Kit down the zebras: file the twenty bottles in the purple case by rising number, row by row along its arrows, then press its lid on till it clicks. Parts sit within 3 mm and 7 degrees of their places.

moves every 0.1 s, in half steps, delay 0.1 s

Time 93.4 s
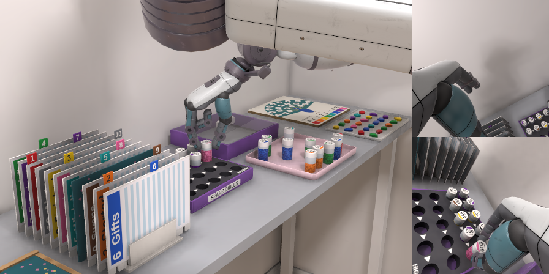C519 R501614567500600500401500490008t522538653i523579654m509555578e640546579 L478500519500600500581500442119t522514652i530370654m506370654e495511409

R500528500t500499500i500501500
hold
Rt500499500i500501500
Ri500501500
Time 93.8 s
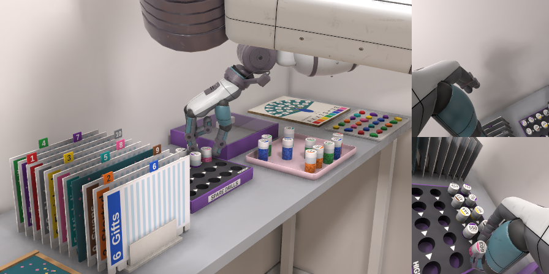C519 R501618567500600500401500490011t522536653i523580655m509555578e639548579 L478500519500600500581500442119t522514652i530370654m506370654e495511409

R500498500t500495500i500505500m500500501
R500492500t499491500i499508500m500499507
R500474500t499492500m500498509
R500458500i499503500m500498509e502476506
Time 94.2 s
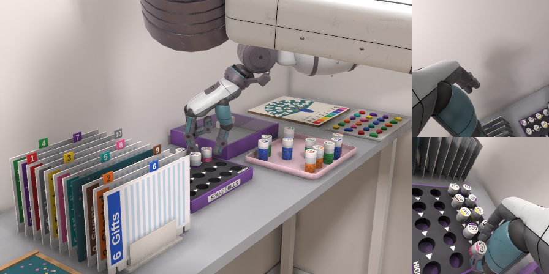C519 R501617567500600500401500490018t522532653i523585655m509555580e640548579 L478500519500600500581500442119t522514652i530370654m506370654e495511409

R500460500m500500507
R506474500m500501505
R534480511499502498500m500500503
R566478524m500501502
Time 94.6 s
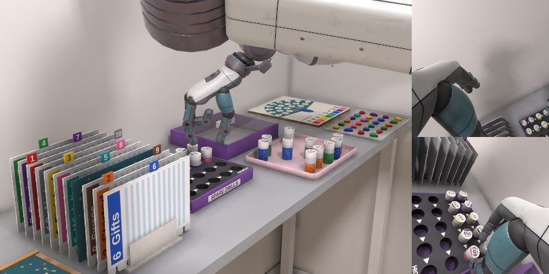C519 R502610567500600500401500490024t521527653i522589655m509554590e640544580 L478500519500600500581500442119t522514652i530370654m506370654e495511409

R591482531500502500500
R604492534500504500500e602486520
R607498535m500500501e605484515
R604502534498504499500e603486509
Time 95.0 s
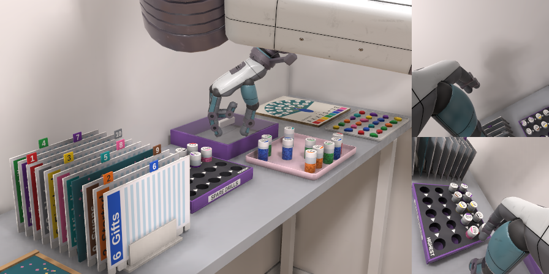C519 R519607573500600501400500492024t521527653i522589655m509554592e658542584 L478500519500600500581500442119t522514652i530370654m506370654e495511409

R602502534498504499500e606488504
R604504534499504498500e600490499
R605500535e601484495
R604498534500504500500
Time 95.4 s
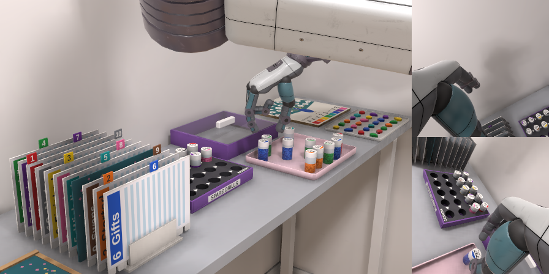C519 R541607580500600500400500495024t521527653i522589655m509554593e680539585 L477500519500600500581500442119t522514652i530370654m506370654e495511409

R604500534
R604502534498504499500
R603500536498504499500
R602502534499504498500
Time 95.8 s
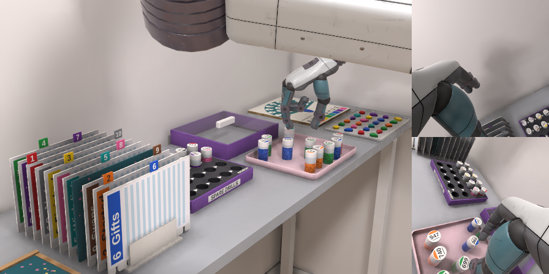C519 R563607587499600500400499498024t521527653i522589655m509554593e701536582 L478500519500600500581500442119t522514652i530370654m506370654e495511409

R595514532
R583524527499502498500
R549520517
R517508507
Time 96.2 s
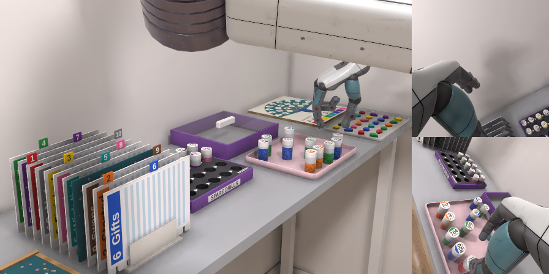C519 R583609593500600500400500500024t521527653i522589655m509554593e718532576 L478500519500600500581500442119t522514652i530370654m506370654e495511409

hold
hold
hold
hold
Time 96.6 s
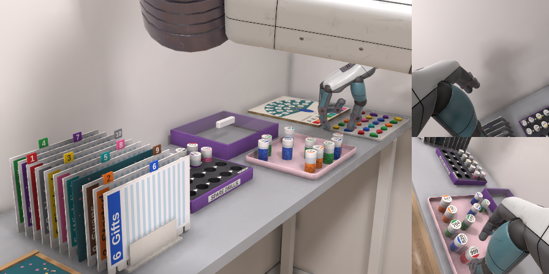C519 R585611594500600500400500500024t521527653i522589655m509554593e720532576 L477500519500600500581500442119t522514652i530370654m506370654e495511409

R500516500t500503500i500497500
R498532499t500505500i500496500
R498538499i501496500
R498530501t500504500i501496500
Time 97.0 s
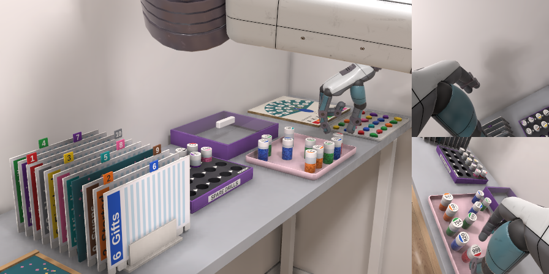C519 R585614594500600500400500500021t521529653i522587655m509554593e719533576 L478500519500600500581500442119t522514652i530370654m506370654e495511409

R500518500t500503500i501496500
Rt500503500i500496500
Rt500504500i500496500
Ri500496500
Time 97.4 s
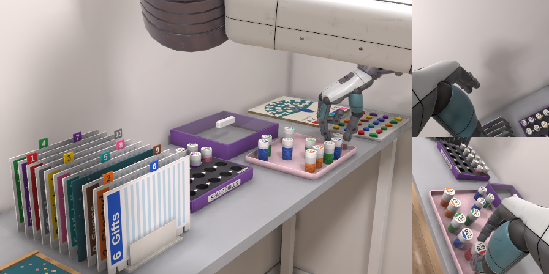C519 R585618594500600500400500500015t522533653i523582655m509554593e718534576 L478500519500600500581500442119t522514652i530370654m506370654e495511409

Rt500504500i501496500
Rt500502499i500498499
R500496500t500509498i501492498m500500497
R500478500t501515496i502486496m500499496
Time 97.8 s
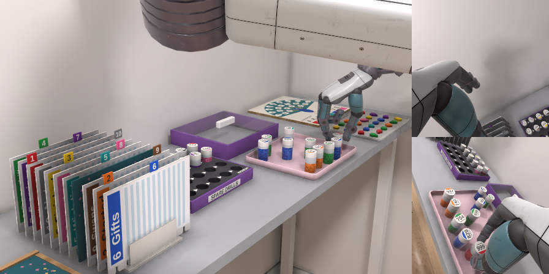C519 R585618594500600500400500500011t522536653i524579655m509554593e718534576 L478500519500600500581500442119t522514652i530370654m506370654e495511409

R500454500t501516495i502484495
R500432500t502517495i503483495m500500496
R497424497m500500496
R471438480m500500496e486486508
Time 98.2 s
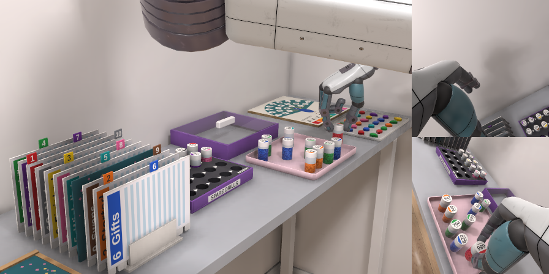C519 R585609594500600500400500500008t521538653i523578654m509554589e720532576 L478500519500600500581500442119t522514652i530370654m506370654e495511409

R442458461m500500496
R417476446500498500500
R407490440i502484495m500500496
R408502438500498500500
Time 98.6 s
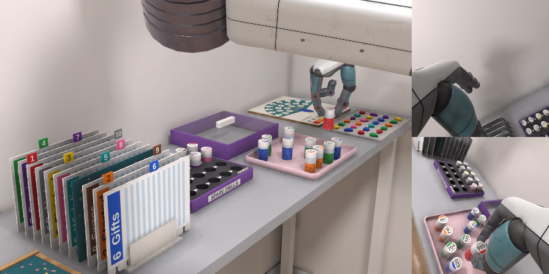C519 R575599587500600500400500500008t521537653i524578655m509554584e713531579 L478500519500600500581500442119t522514652i530370654m506370654e495511409

R410500437t503516496m500501497
R411500439500498500500
R411500439501496502500
R411500439m500501498e409510511
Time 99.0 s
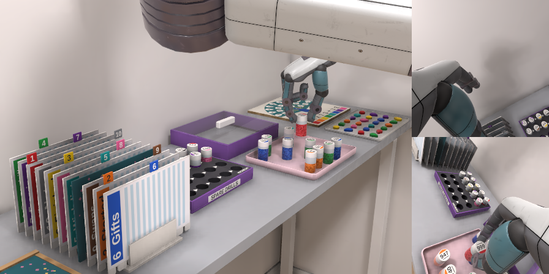C519 R558599576501600500400501499008t521537653i524578654m509554580e694535583 L478500519500600500581500442119t522514652i530370654m506370654e495511409

R411500439500498500500
R409500440500498500500
R410502437
R411500439501498502500e405510495
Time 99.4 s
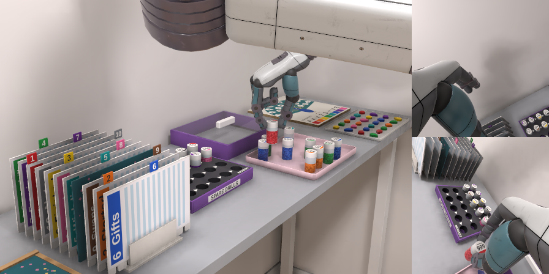C519 R539599563501600500400501497009t522537653i524578654m509556578e674538585 L478500519500600500581500442119t522514652i530370654m506370654e495511409

R411498439e403506491
R409498440501498502500e400506486
R409500440501496502500e401510482
R411500439e403508477
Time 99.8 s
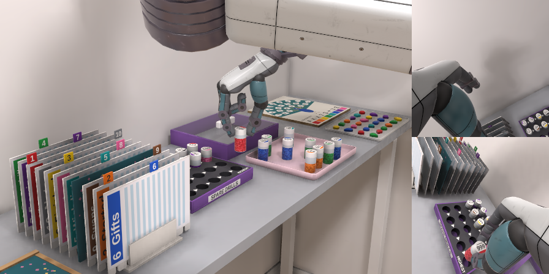C519 R517599549501600500400501495009t522537653i524578654m509556578e653540583 L478500519500600500581500442119t522514652i530370654m506370654e495511409

R411500439e404508472
R410498437501498502500e405508468
R413504439e406508464
R417512446501498502500e411506462
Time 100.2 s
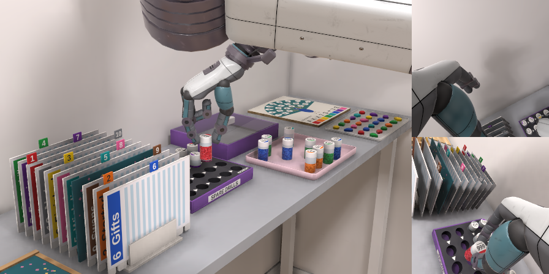C519 R498600536500600500400500493009t522537653i524578654m509556578e632542578 L478500519500600500581500442119t522514652i530370654m506370654e495511409

R429526452
R458550471
R486560489
R502544501
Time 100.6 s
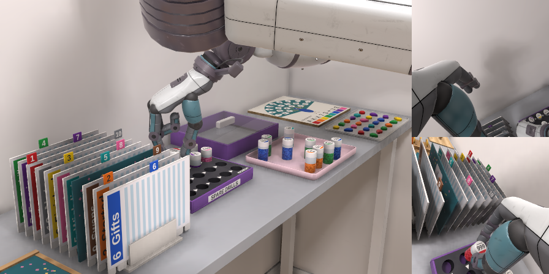C519 R483605526501600500400501492009t522537653i524578654m509556578e616545570 L477500519500600500581500442119t522514652i530370654m506370654e495511409

R503516503
hold
hold
R500504500
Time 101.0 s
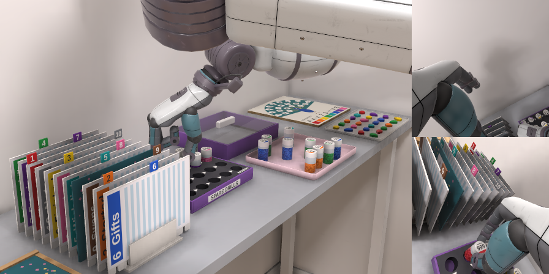C519 R483611526500600500400500492009t522537653i524578654m509556578e617548570 L478500519500600500581500442119t522514652i530370654m506370654e495511409

R501508502
R501512502
R500512500
R500508500
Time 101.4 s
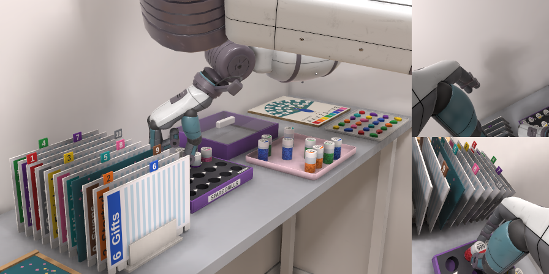C519 R483612526500600500400500492009t522537653i524578654m509556578e617549570 L478500519500600500581500442119t522514652i530370654m506370654e495511409

R500504500
hold
hold
R500516500t503513497i502488497
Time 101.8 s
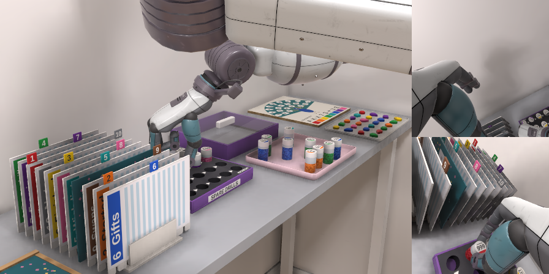C519 R483613526500600500400500492009t522537653i524578654m509556578e617550569 L478500519500600500581500442119t522514652i530370654m506370654e495511409

R500532500t501504499i500496499
R500528500t500499500i500501500
R500510500
Rt500499500i500501500e498492501
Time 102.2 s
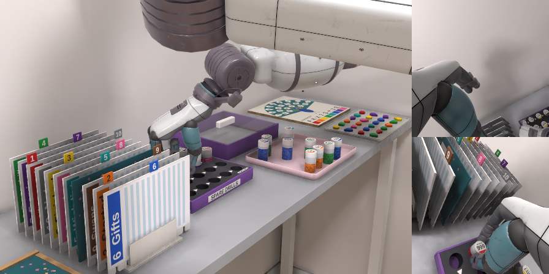C519 R483617526500600500400500492010t522537653i524579655m509556578e617552569 L478500519500600500581500442119t522514652i530370654m506370654e495511409

hold
R500496500t500497500i500503500
R500492500t500493500i499507500m500499504
R500468500t500492500i499508500m500499507
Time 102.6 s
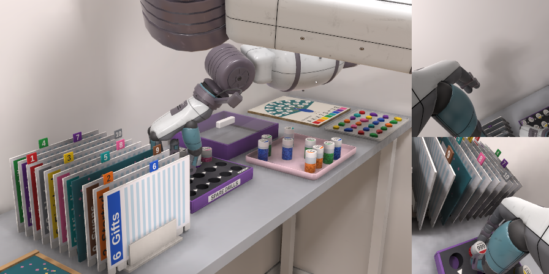C519 R484618526500600500400500492013t522535653i524581655m509556578e617551569 L478500519500600500581500442119t522514652i530370654m506370654e495511409

R505448503m500501509
R529448520m500500508
R558464541m500500507e558476535
R580484559m499499505e584482542
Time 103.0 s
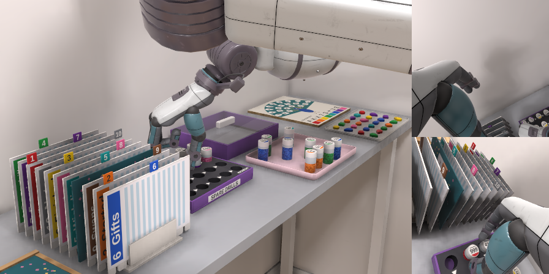C519 R486609527499600500400500492024t522527653i523589655m509555587e619548571 L477500519500600500581500442119t522514652i530370654m506370654e495511409

R589494565e593490539
R590498565e598492535
R590500563m500500501e597492529
R590502565e597490525
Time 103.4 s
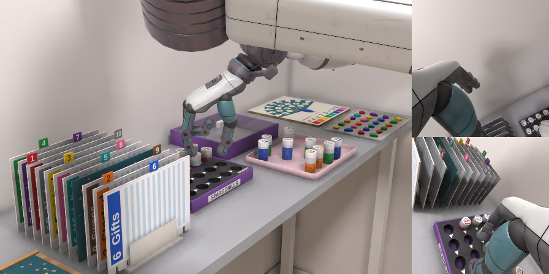C519 R503607540499600500400499492024t522527653i523589655m508554592e638545579 L478500520500600500581500442119t522514652i530370654m506370654e495511409

R590502565e598490521
R590502565e597488517
R590500565e598488512
R590500565499502498500e596486507
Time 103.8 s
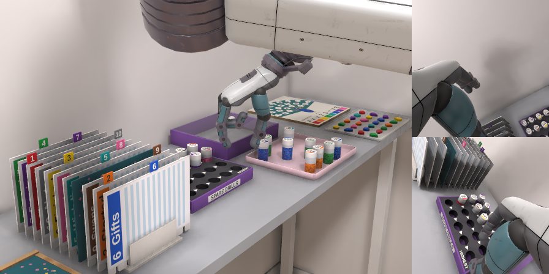C519 R522607553499600500400499492024t522527653i523589655m508554593e660543584 L478500519500600500581500442119t522514652i530370654m506370654e495511409

R590500565e595486503
R590500565e594484499
R590502563e593484495
R589500565e589482492
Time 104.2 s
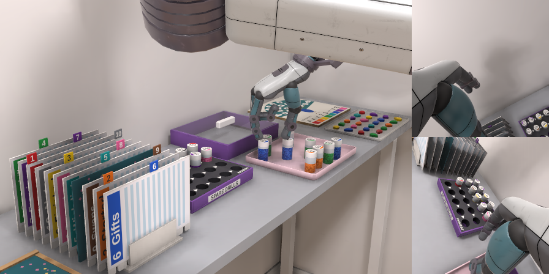C519 R542607567499600500400499493024t522527653i523589655m508554593e680540585 L478500519500600500581500442119t522514652i530370654m506370654e495511409

R590504563e586484489
R584514558e578486487
R569522550
R543520531
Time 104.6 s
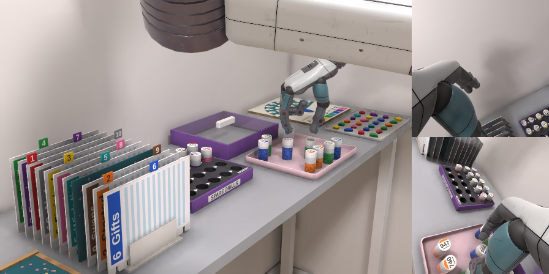C519 R560608580499600500400499493024t522527653i523589655m508554593e699536582 L478500519500600500581500442119t522514652i530370654m506370654e495511409

hold
hold
hold
hold
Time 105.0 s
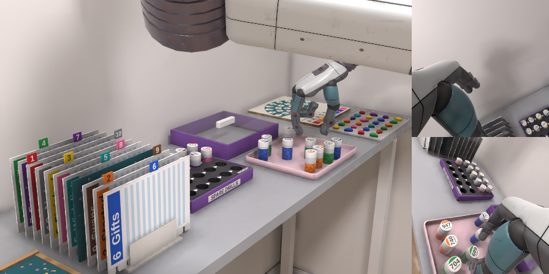C519 R566610584499600500400499493024t522527653i523589655m508554593e703536581 L478500519500600500581500442119t522514652i530370654m506370654e495511409

hold
R500516500t500503500i500496500
R498532501t500505500i500495500
R498538501i500495500
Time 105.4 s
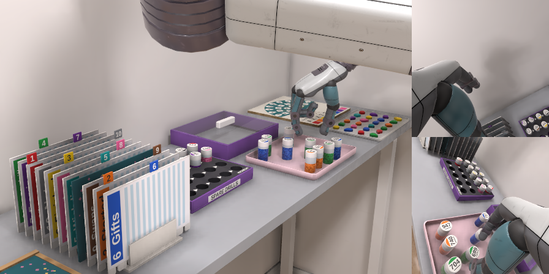C519 R566611584500600500400500493024t522527653i523589655m508554593e703536581 L478500519500600500581500442119t522514652i530370654m506370654e495511409

R498530501t499504500i500495500
R500516500t499503500i500495500
Rt500503500i501495500
R500500500t500504500i501495500
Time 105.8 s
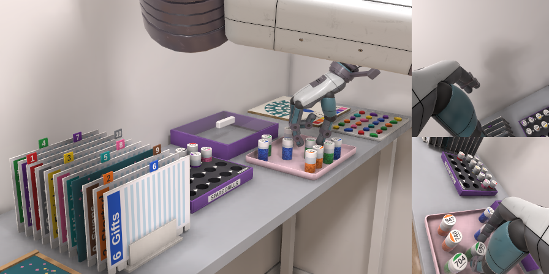C519 R565618584500600500400500493015t521533653i523582655m508554593e702538581 L478500519500600500581500442119t522514652i530370654m506370654e495511409

Rt500504500i500495500
Rt500499500i500499500
Rt501505499i501494498m500500499
R500498500t501512497i502488496m500499496
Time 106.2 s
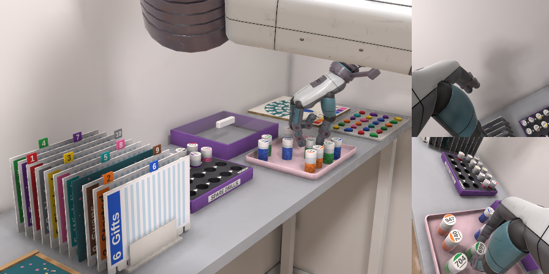C519 R565618584500600500400500493012t521534653i523578655m508554593e702538581 L478500519500600500581500442119t522514652i530370654m506370654e495511409

R502478499t502518495i503483494
R502452499i502485495m500500496
R500432500i502484495m500500496
R495426497m500500496
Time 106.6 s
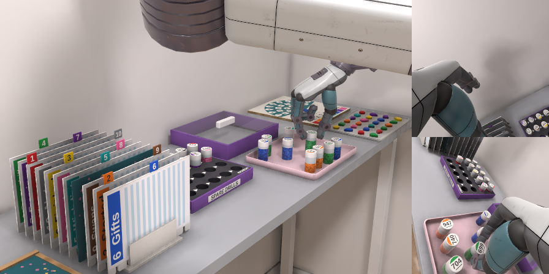C519 R566611584500600500400500493009t521536653i524577654m508554588e703537581 L478500519500600500581500442119t522514652i530370654m506370654e495511409

R469436480m500500496
R440458460m500500496e441494513
R415480446e417502516
R405494441m500500496e408510515
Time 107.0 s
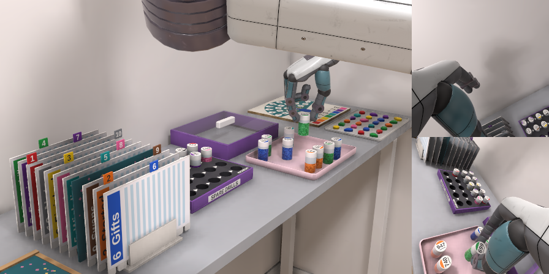C519 R557600579500600500400500493009t521536653i524577654m509554583e698535582 L478500519500600500581500442119t522514652i530370654m506370654e495511409

R406504436e401516511
R406500436500498500500e400514507
R406498438m500501498e401512503
R406498438e401512498
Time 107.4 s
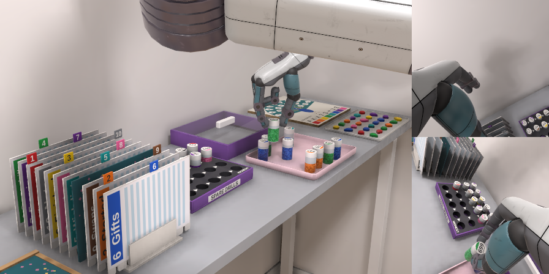C519 R537600566501600500400501492009t521536653i524577654m509554580e678537585 L478500519500600500581500442119t522514652i530370654m506370654e495511409

R406500436501498502500e400510494
R406500436e398510489
R406500438e399510484
R406498438e400508480
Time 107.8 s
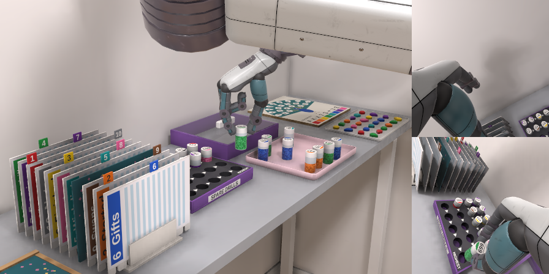C519 R517599553501600500400500491010t521536653i524577654m509555579e657540584 L478500519500600500581500442119t522514652i530370654m506370654e495511409

R408502438e396506475
R406502438501498502500
R414512442
R427530451
